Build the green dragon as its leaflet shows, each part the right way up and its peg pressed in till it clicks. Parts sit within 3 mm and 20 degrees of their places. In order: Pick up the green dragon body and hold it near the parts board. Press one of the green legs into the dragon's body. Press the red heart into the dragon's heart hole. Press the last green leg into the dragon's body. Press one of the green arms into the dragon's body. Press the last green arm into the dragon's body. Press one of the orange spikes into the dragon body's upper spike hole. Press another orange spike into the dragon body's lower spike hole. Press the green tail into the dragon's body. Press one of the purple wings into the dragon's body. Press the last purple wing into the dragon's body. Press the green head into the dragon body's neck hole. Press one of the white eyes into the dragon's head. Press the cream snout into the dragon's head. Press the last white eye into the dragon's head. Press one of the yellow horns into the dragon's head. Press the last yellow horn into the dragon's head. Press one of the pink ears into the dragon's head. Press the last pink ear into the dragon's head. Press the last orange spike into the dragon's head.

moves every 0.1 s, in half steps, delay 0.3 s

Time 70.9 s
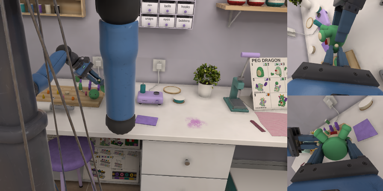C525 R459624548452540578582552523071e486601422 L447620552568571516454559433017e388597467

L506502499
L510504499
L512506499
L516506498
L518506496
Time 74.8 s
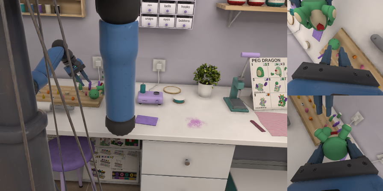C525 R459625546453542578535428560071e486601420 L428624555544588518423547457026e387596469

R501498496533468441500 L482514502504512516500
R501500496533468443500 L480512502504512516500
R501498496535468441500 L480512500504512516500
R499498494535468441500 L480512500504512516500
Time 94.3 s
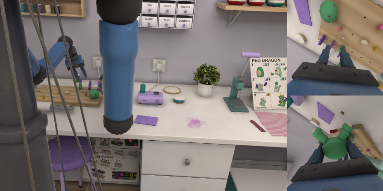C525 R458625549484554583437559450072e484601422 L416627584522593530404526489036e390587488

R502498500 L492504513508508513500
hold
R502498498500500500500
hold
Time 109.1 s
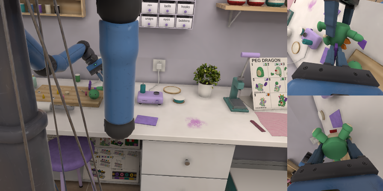C525 R465627543487554583499584445072e485601416 L458623556558576472420548464012e399580496

L510508481
L509508479
L509510477
hold
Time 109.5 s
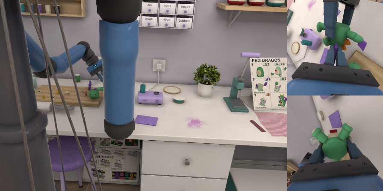C525 R465627542488555582499583444072e485601415 L459624554558577473420548464012e399581494

hold
hold
L510508481
L511510478
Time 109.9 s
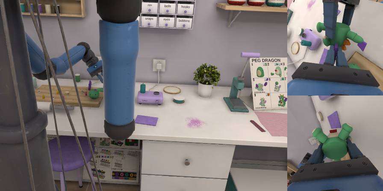C525 R465628541488556582499582443072e485601414 L459625553558577474420548464012e399582492

hold
L509508479
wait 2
L509510479
L511510476
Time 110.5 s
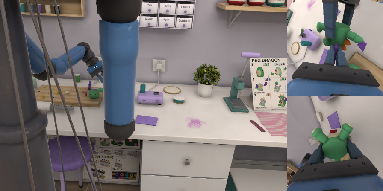C525 R466628541488556582499582443072e485601414 L459625553558577474420548464012e399583492

hold
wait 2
L506504487498502500500
L502496498500500500500
L497492504502500502500
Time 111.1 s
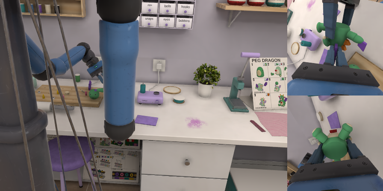C525 R466628541488556582499582443072e485601414 L459625552558577474420548464012e399583492

L495492509502500502510
L497494504502500500508
L500496500
hold
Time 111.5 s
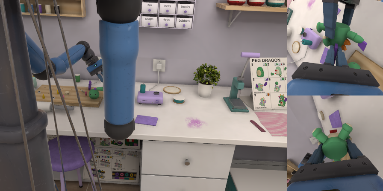C525 R465627543487555583499583445072e485601415 L458624554558578476420548464012e399582492

hold
L500498500
hold
L495494505
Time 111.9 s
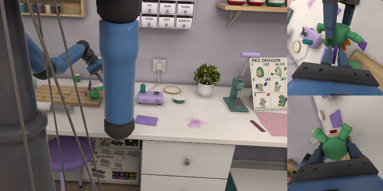C525 R465627543487554583499584445071e485601416 L458623555558578476420548464020e399582493

L487488512
L479480523
L471474530
R500498498500502502500 L466470536502500502500
R498498498499506506500 L464474539504500503500
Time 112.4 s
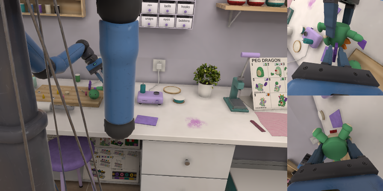C525 R465627543487554583499584445071e485601416 L457622556558578476420549464020e399581494

R498498500498514518500 L464484539509500507500
R496496500496522533500 L466496538513502510503
R496496500496532547500 L468508538522502515500
R496498502495540555500 L470518538527502521500
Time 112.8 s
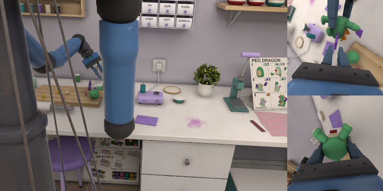C525 R465627543488555583496583444071e485601416 L450616564557579478420548465020e397577500

R496498500493542559500 L470522538529504525500
R496498500494542561500 L468522538529504525500
R494498501494542561500 L468522536529504523500
R494498503494542561500 L468520536529506525500
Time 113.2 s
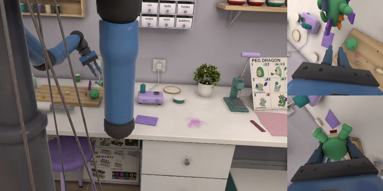C525 R464627544490554583456573447071e485601416 L443618573547587489414543473020e396575502

R494498503494544561500 L468518536530506527500
R496498500495544561500 L468518536529508527500
R496498500497542561500 L468518536531510526500
R496498500495542561500 L468518536531510526500
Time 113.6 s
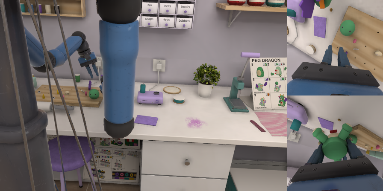C525 R463627544491555583415539466071e485601417 L436623581530595508406531485023e398577500

R494498501497540557500 L472520534530510527500
R494498501498536551500 L475520529525512523500
R498498500498526536500 L482514520518510516500
R498496500499516524500 L490508513513506508500
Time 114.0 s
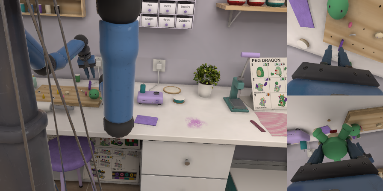C525 R462628545494555583400493497071e484601418 L429627590513595529401514497023e399579497

R500496498499508512500 L495504505507502505500
R500496498 L498500500
hold
hold
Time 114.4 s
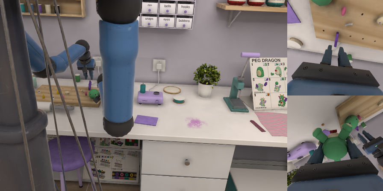C525 R461628545495555584408465517071e484601419 L425631595503591542400501506023e399581494

L500508498
L500518498
L500532498
L502542498
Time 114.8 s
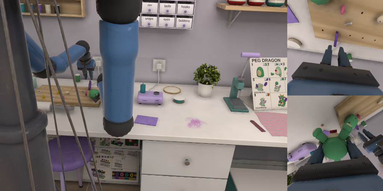C525 R461628545495555583409464518071e484601419 L425631595502591542400500506023e399581494

L502548498500500498500
L500546498
L500532498
L500520500500500500477
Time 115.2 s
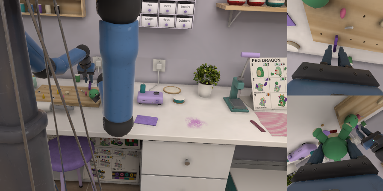C525 R461628545495555583409464518071e484601419 L425638595502591542400500506023e399581494

L500508500
hold
hold
hold
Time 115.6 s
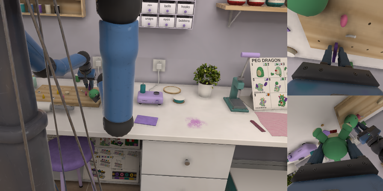C525 R461628545495555583409464518071e484601419 L425646595503591542400501506023e399581495

hold
hold
L500492500
L500484500
L500472498
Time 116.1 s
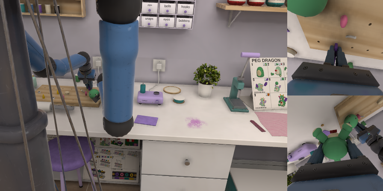C525 R461628545495555583409464518071e484601419 L425646595503591542400501506012e399581495

L501462496
L509458489491498495500
L520462479480494488500
L536462463465488480500
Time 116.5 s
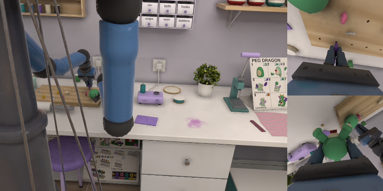C525 R461628545495555583409464518071e484601419 L425642595503591542400501506012e399581494

L552462447450484472500
L564458432438484467500
L569450421431484464500
L569448419433488466500
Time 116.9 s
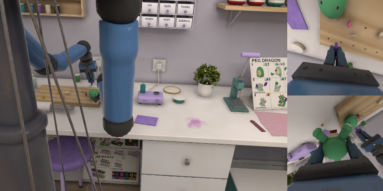C525 R461628545495555583409464518071e484601419 L431633589511596524401512498012e400579497

L565452421440490471500
L554468431453494480500
L539486445470498488500
L526498463485498494500
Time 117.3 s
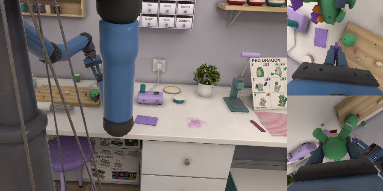C525 R461628545495555583409464518071e484601419 L445623572535592480407530477012e402569506

L514506480
hold
hold
hold
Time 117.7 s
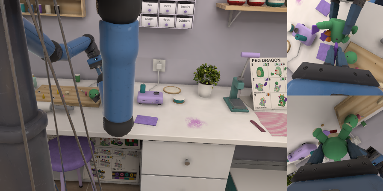C525 R461628545495555583409464518071e484601419 L453621562542583464411532468012e403567507

L503502494500500498500
L505506489500500496500
L504508487
L505508489
L507508489
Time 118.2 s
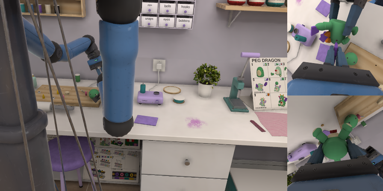C525 R461628545495555583409464518071e484601419 L454622561543583464411532468012e403568506

L505504491
hold
hold
L501502496
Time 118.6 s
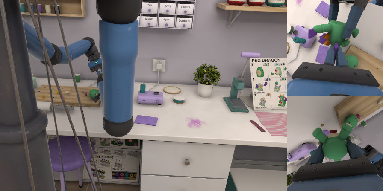C525 R461628545495555583409464518071e484601419 L455624559544582464411533468012e404571504

L505504491
L509504489
L510504487
L512504482
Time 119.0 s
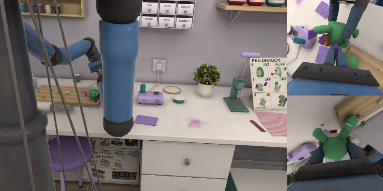C525 R461628545495555583409464518071e484601419 L455624558544582464411533468012e404571504

L514506480498500498500
L513506478
L513508478
L513508478
